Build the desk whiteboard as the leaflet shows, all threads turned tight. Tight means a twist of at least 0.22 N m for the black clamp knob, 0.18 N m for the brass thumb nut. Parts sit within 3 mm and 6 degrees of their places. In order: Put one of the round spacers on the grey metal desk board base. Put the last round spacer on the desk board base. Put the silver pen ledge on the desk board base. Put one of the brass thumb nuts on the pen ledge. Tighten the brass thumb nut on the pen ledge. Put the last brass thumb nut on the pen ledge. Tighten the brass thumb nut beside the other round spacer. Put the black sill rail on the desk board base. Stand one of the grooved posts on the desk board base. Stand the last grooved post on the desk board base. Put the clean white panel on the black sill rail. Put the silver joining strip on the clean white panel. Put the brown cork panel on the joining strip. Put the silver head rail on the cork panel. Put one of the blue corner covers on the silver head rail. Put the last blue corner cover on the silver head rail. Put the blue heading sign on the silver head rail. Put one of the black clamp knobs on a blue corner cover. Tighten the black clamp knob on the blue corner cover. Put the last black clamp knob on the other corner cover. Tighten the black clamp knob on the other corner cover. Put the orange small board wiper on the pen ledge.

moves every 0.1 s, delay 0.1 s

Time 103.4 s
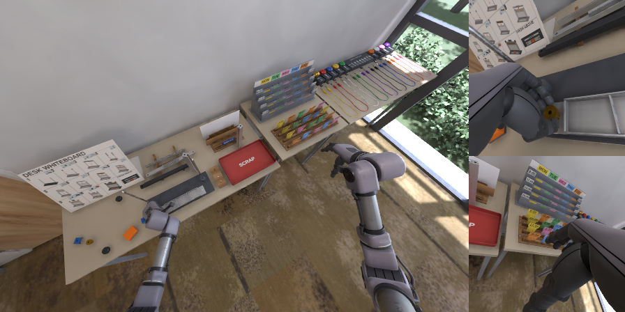C563 R601651318500600500500500600096t515488623i526605624m505606625r484606622l460602603e606638220 L399727279500600500589499455023t515473624i522434625m505434625r488458556l472461551e435654191 E500563

L500500501500447500500m500497500r500501502l500500502
L499499501500445500500t500500501i500499501m500501500r500502510l501502508
L500499501499446500500t500496501i500502501m500505500
L500499501499446500500i500503500m500505500
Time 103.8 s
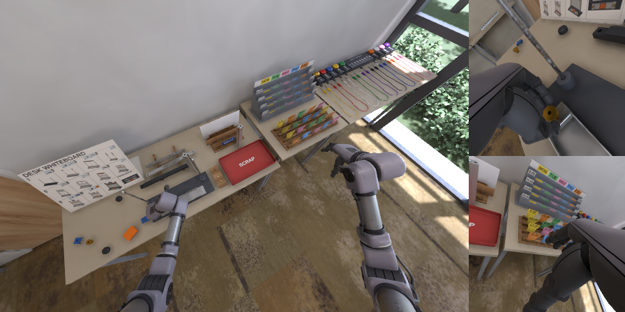C563 R601651318500600500500500600096t515488623i526605624m505606625r484606622l460602603e606638220 L399727280500600501594499535030t515476624i522432625m505431625r488459559l473462554e440655212 E500563

L500500500499445500500t500495500i500505500m500504500
L499499500499447499500t500498499i500501499m500501499
L500499500499464499500t500493498i500503499m500503498r500500499l500499499
L500499500499488499500t501486496i500506498m500506497r500500497l500500498
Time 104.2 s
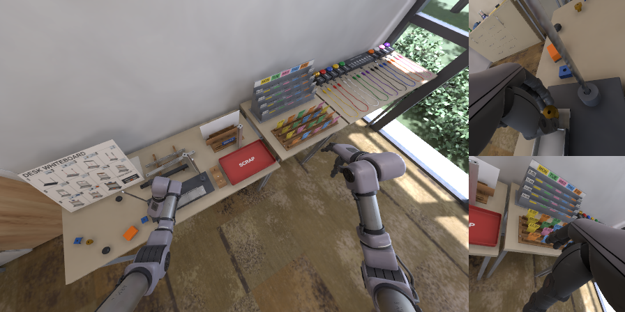C563 R601651318500600500500500600096t515488623i526605624m505606625r484606622l460602603e606638220 L399727280499600501533499594021t515471624i522435625m505435625r489460566l473463559e433649233 E500563

L501500500499516499500t501483495i499508498m500509497l500500497
L501501500499539500500r500500497
L502501499500550500500t501489497r500500497l500500498
L501503498500553500500t500497500i500502500m500505499l500500498
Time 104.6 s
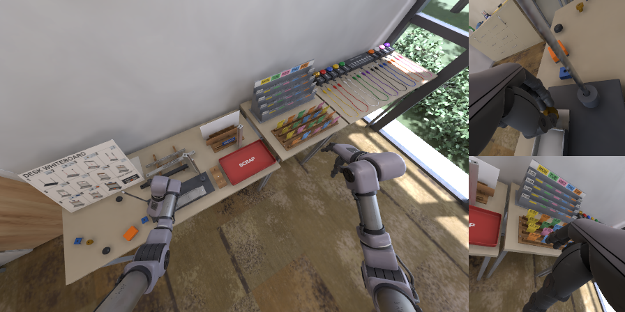C563 R601651318500600500500500600096t515488623i526605624m505606625r484606622l460602603e606638220 L399727280500600500554500584010t516463622i522439624m505436625r489460562l473463556e436651228 E500563

L501503499500554500500t500496499m500505498r500499497l500500498
L501503499500556500500t499494498i500502500m500505498l500499498
L501503498500556500500r500499498
L501504497500554500500t497496499i500500499m500503500r500499498l500499498
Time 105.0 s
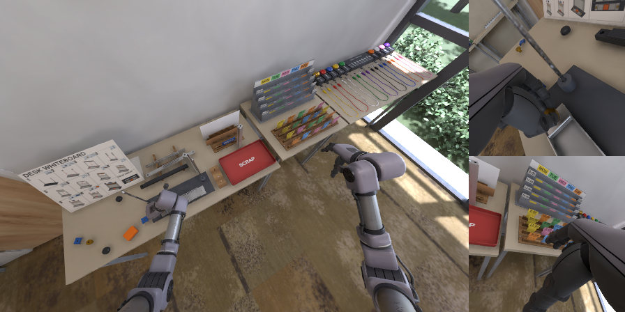C563 R601651318500600500500500600096t515488623i526605624m505606625r484606622l460602603e606638220 L399726280500600500598500518010t519464623i522441624m505438624r488459559l473462554e440655208 E500563

L500503497500554500500t497498499i500499500
L500504496500555500500i500498500m500501500r500499498l500499498
L499504495500554500500t495499499i500498501
L498503494500553500500t495499500r500499499l500499499
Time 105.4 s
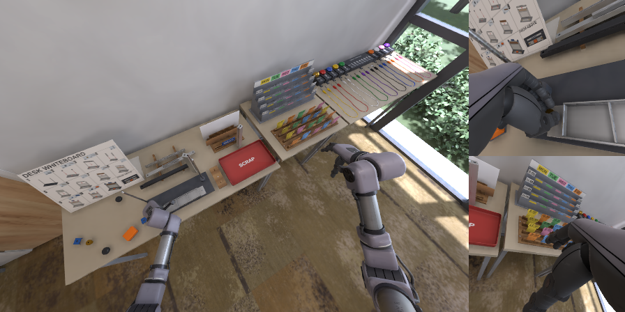C563 R601651318500600500500500600096t515488623i526605624m505606625r484606622l460602603e606638220 L400726281500600500581500441009t522464622i522441624m505439624r488458557l473461552e433654189 E500563

L497502494500537501500t494502501i500498501m500499501r500500501l500500501
Lt493509502i500495500m500495501r500501505l500501504
L495502496499492500500t493515503i501492501m500492502r500502508l501503506
L495502495499474500500t492516503i501492501m500492501r500500506l501502506
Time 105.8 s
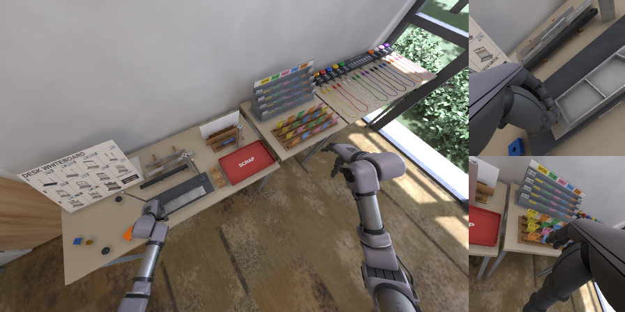C563 R601651318500600500500500600096t515488623i526605624m505606625r484606622l460602603e606638220 L400727281500600501541501409007t524460621i522438625m505438624r488458558l473461553e424651183 E500563

L496502495499465501500t491518504r500501505l500500505
L499502497500463501500t491512501r500501503
L500500502500462500500t496504500
L500500502500462500500t500498500
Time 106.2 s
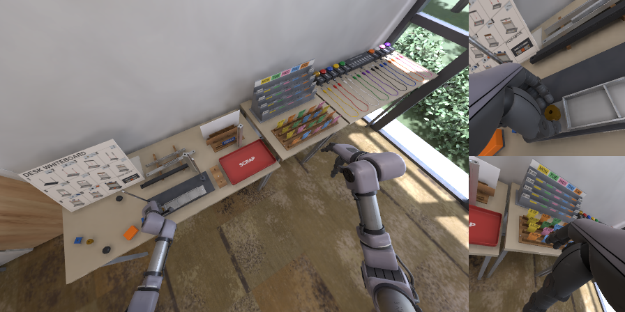C563 R601651318500600500500500600096t515488623i526605624m505606625r484606622l460602603e606638221 L399727279500600500578500437034t515479625i523430625m505430625r489459565l473462559e432653187 E500563

L500499501500473501500
L500500500500488501500t502497500
hold
hold
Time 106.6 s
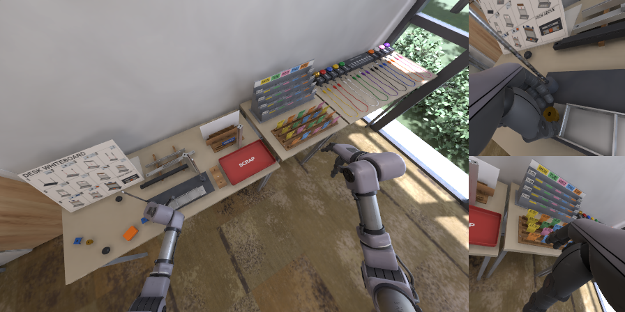C563 R601651318500600500500500600096t515488623i526605624m505606625r484606622l460602603e606638220 L399727280500600501596501471032t515477625i523430625m505430625r489460566l473462560e437655195 E500563

Lt500498500i500501500
Lt500495500i500505500m500504500
Lt500492500i499508500m500507500
Lt500495500i499506500m500510500
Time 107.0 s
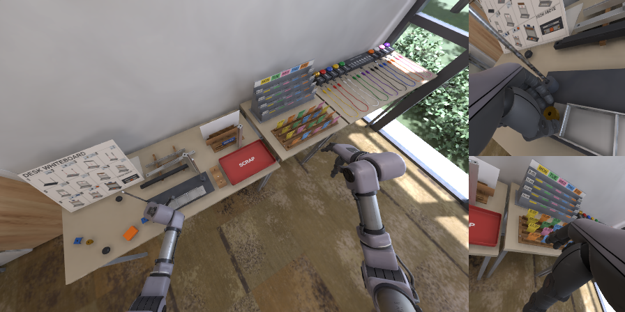C563 R601651318500600500500500600096t515488623i526605624m505606625r484606622l460602603e606638220 L399727280499600500596501471026t515473625i522433626m505432625r489460566l473462560e437655195 E500563

Lt500500499i499506500m500505500
Lt500496499i500502500m500501500
Lt502477493i499510497m500508496r500500498l500500498
Lt504461484i499517493m500515492r500500497
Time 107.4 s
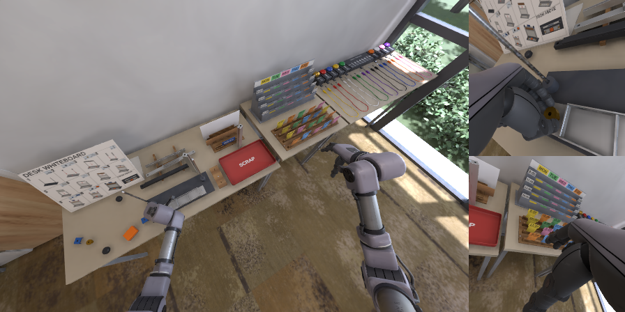C563 R601651318500600500500500600096t515488623i526605624m505606625r484606622l460602603e606638220 L399727280499600500596501471020t515473625i522438626m505437626r489460566l473462560e437655195 E500563

Lt506455476i498522490m500520489l500500497
L499500500500508500500t506457478m500519490r500500497
L500502499499520500500t506464481r500500497l500500498
L500503498499528500500i499516493m500518491l500500498
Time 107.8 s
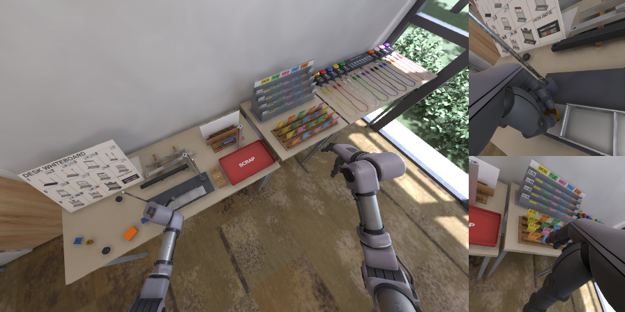C563 R601651318500600500500500600096t515488623i526605624m505606625r484606622l460602603e606638220 L399726280500600500593500463009t515465623i521443624m505439624r489460562l473462557e437655194 E500563

L500503498500531500500t505467483i499515493m500516492r500500497l500500498
L500503499500533500500t503471486i499513494m500514493l500500498
L500503499500533500500t501474488i499511495m500512494r500499497l500499498
L500503499500530500500t500477490i499510496m500510495l500499498
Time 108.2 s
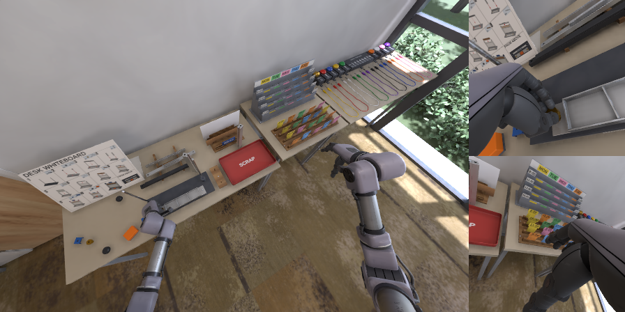C563 R601651318500600500500500600096t515488623i526605624m505606625r484606622l460602603e606638220 L399726280500600500566500425008t519465623i521443624m505440624r489460559l473462554e430653186 E500563

L501503499500526500500t498478491i499509497m500509496r500499498l500499498
L501503499500518500500t498479492r500499499l500499498
Lr500499499
Lm500508496r500499499l500499499
